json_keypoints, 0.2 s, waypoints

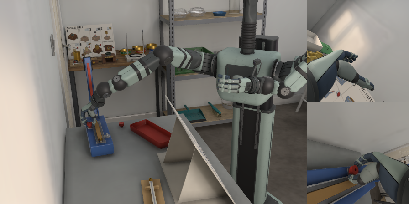R 568 -544 80, -1 -1 -100, 0 -100 1, 32, tips 13 17 104, 20 61 105, 5 61 105, -8 33 55. L 485 49 356, 37 -91 17, -92 -39 -10, 81, tips 13 10 103, 18 -89 104, 3 -89 105, -11 -90 102. Base. Camera 1606 509 755, -77 -52 -37, -54 84 -4
{"right": {"points": [568.5, -543.1, 200.5, 567.8, -518.4, 80.2, 568.0, -570.1, 80.7], "thumb": [12.5, 16.8, 104.2], "index": [19.9, 61.4, 105.1], "middle": [4.9, 60.9, 105.2], "ring": [-8.0, 33.4, 55.0]}, "left": {"points": [440.6, 158.2, 335.2, 439.0, 29.0, 350.8, 531.0, 68.3, 361.0], "thumb": [12.6, 10.3, 103.3], "index": [17.8, -89.0, 104.3], "middle": [3.3, -89.5, 105.3], "ring": [-10.6, -90.1, 102.1]}, "base": [0.0, 0.0, 0.000]}

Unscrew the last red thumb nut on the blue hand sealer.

{"right": {"points": [569.9, -543.6, 200.5, 568.7, -522.5, 80.3, 569.7, -566.9, 80.7], "thumb": [12.5, 21.7, 104.2], "index": [19.9, 57.4, 105.1], "middle": [4.9, 55.9, 105.2], "ring": [-8.0, 33.6, 54.7]}, "left": {"points": [441.1, 158.4, 334.9, 439.5, 29.3, 350.5, 531.6, 68.5, 360.7]}, "base": [0.1, 0.0, 0.000]}
